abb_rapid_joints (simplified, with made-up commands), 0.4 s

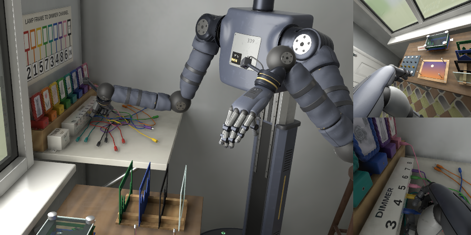R joints 10 13 31 85 -40 -88 119, 386 -629 22, 30 -42 -86, -81 -59 0, 8, tips 17 31 106, 18 65 108, 6 43 72, -10 41 61, -21 39 56. L joints 17 45 2 139 45 -107 33, 423 291 260, 0 0 -100, -100 0 0, 96, tips 15 12 123, 21 -106 124, 4 -106 125, -13 -107 122, -28 -104 102. Torso joints 754. Base. Camera 1150 933 646, -59 -74 -34, -79 61 5
T_ROB_R: MoveAbsJ [10.2,13.1,31.3,85.2,-39.8,-88.1,118.6], v10, fine, tool0;
T_ROB_R: g_MoveTo 7.9;
T_ROB_R: Set_thumb [16.6,31.1,106.2];
T_ROB_R: Set_index [17.5,64.7,107.5];
T_ROB_R: Set_middle [6.2,43.2,72.2];
T_ROB_R: Set_ring [-10.3,41.2,60.9];
T_ROB_R: Set_little [-21.4,39.3,56.4];
T_ROB_L: MoveAbsJ [17.0,44.6,1.9,139.2,44.7,-107.3,32.8], v10, fine, tool0;
T_ROB_L: g_MoveTo 96.0;
T_ROB_L: Set_thumb [15.1,12.0,123.1];
T_ROB_L: Set_index [21.1,-105.7,124.2];
T_ROB_L: Set_middle [4.0,-106.2,125.3];
T_ROB_L: Set_ring [-12.5,-106.9,121.5];
T_ROB_L: Set_little [-28.1,-104.4,102.2];
Set_torso [754.2];
Set_base [0.0,0.0,0.0];

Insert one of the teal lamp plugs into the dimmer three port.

T_ROB_R: MoveAbsJ [5.4,12.2,28.0,102.1,-36.2,-94.0,107.5], v200, fine, tool0;
T_ROB_R: g_MoveTo 7.4;
T_ROB_R: Set_thumb [17.5,31.1,106.2];
T_ROB_R: Set_index [17.5,63.6,107.6];
T_ROB_R: Set_middle [6.5,43.2,74.4];
T_ROB_R: Set_ring [-10.0,39.8,65.8];
T_ROB_R: Set_little [-21.5,39.4,59.0];
Set_base [0.1,0.0,0.0];
